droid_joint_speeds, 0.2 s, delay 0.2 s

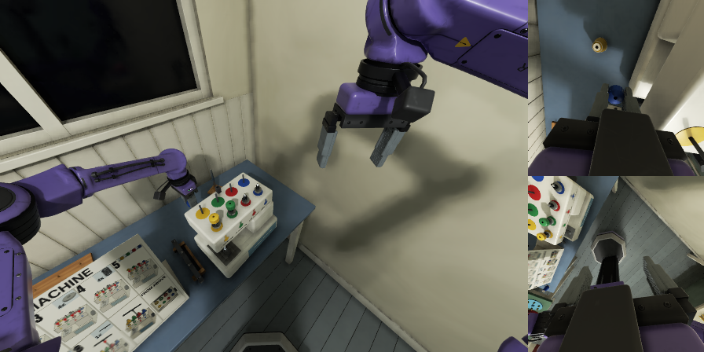R joints 152 41 69 98 7 -134 105, 389 -169 1267, 0 0 -100, 0 -100 0, 94. L joints 113 40 48 81 -44 -80 15, 582 277 910, 0 0 -100, -62 -79 0, 28. Torso joints 745. Base. Camera 133 -2 1466, 73 -2 -68, -3 -100 0

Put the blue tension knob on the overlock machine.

[0.00, -0.01, 0.00, 0.01, -0.01, 0.01, 0.00, 0.00, 0.29, -0.33, 0.05, -0.02, 0.38, -0.22, 1.02, 1.00, 0.003, 0.000, 0.000, 0.00]
